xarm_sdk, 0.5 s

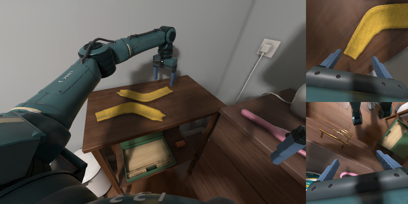R 332 -188 931, 0 0 -100, 0 100 0, 110. L 618 257 872, 0 0 -100, 17 98 0, 90. Base. Head 29 39. Camera 105 41 1174, 68 37 -63, 48 -88 0
right.set_servo_cartesian([331.6, -188.2, 931.4, 180.0, 0.1, -180.0])
right.set_gripper_position(850)
left.set_servo_cartesian([618.0, 256.9, 872.3, 180.0, -0.3, 170.0])
left.set_gripper_position(695)
base.move(0.0, 0.0, 0.0)
head.move(28.5, 39.0)

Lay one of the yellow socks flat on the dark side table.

right.set_servo_cartesian([331.9, -188.3, 931.3, 180.0, 0.0, -180.0])
left.set_servo_cartesian([654.5, 236.7, 855.5, 179.8, 0.1, 169.8])
